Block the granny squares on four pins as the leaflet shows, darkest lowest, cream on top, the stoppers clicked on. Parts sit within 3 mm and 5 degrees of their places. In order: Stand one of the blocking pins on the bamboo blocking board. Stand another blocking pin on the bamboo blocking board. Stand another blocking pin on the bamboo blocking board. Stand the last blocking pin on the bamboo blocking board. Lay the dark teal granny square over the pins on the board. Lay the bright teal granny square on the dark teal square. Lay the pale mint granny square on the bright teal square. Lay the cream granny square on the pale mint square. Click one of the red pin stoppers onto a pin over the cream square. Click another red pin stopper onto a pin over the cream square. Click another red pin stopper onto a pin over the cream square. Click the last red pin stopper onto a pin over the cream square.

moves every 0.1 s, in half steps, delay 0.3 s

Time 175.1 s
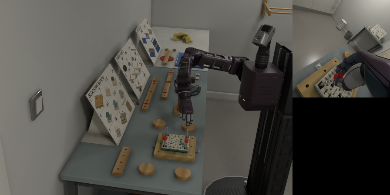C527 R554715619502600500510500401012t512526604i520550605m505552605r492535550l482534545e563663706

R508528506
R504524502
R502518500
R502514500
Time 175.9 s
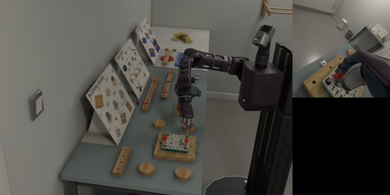C527 R556722622502600500510500401012t512526604i520550605m505552605r492535550l482534545e563666708

hold
hold
hold
R502498498t500503500i500498500m500498500
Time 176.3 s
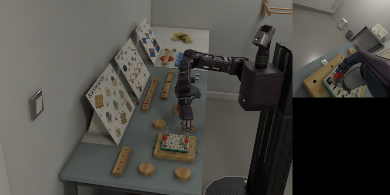C527 R555725622502600500510500401012t512527604i520550605m505552605r492535550l482534545e562667708

R500494498t500501500i500499500m500499500
R502488498t500498500i500502500m500502500
R502480498t500496500i500505500m500505500
R503478488t500492500i500511500m500509500r500500501l500500501
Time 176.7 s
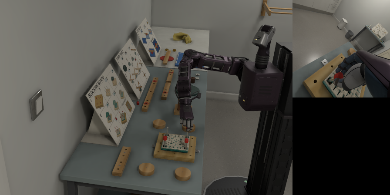C527 R556725622502600500510500401012t512526604i520550605m505552605r492535550l482534545e562667708

R501480476502500502500t501493500m500507500r500499502
R502490468502500504500t501496500i500506500r500498503l500500501
R502496468502500504500l500500501
R501500480r500500502l500500501e505490478
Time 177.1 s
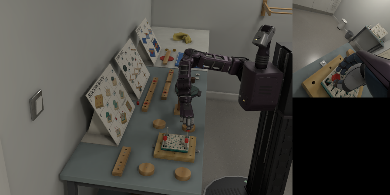C527 R556721621502600500510500401021t512522605i520555605m505557605r492535550l482534545e563666708

R500500492l500500501e502492490
Rr500501502l501499503e500498498
R502500500
Rl501499503
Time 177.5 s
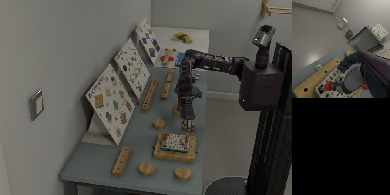C527 R555720616500600502511502401030t512518605i520561605m505561605r492533553l482534546e563664702

R502504500l500500501
R502510500
R502516500
R500518498
